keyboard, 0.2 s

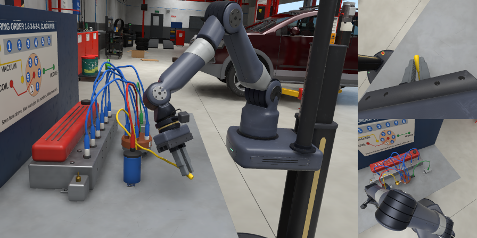R 46 384 843, 43 85 -31, -59 1 -81, 11. Base. Camera 1293, 2 27 96, 100 -6 0

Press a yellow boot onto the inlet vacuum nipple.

> a36 r25 s9 i6 q3 j9 x11
